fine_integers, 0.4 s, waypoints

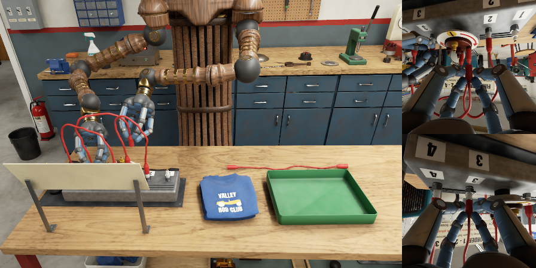R 775 -420 135, 80 20 -56, 21 79 57, 21, tips 0 -26 179, 25 0 179, 5 14 176, -14 -5 176. L 730 -263 232, 83 -16 -53, -24 76 -60, 19, tips 0 25 178, 25 1 179, 7 -13 176, -12 8 175. Base. Camera 1666 50 787, -86 -4 -51, -3 100 -3
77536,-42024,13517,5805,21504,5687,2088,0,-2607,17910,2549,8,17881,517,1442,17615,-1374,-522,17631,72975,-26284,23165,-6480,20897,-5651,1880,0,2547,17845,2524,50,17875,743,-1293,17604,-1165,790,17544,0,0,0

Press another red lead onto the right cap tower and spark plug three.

77624,-41868,13415,5812,21576,5661,2041,0,-2608,17909,2575,9,17893,425,2090,17597,-2060,-476,17625,72927,-26248,23264,-6479,20887,-5666,389,0,2562,17851,2551,45,17889,-159,217,16712,231,-152,16711,9,-2,0
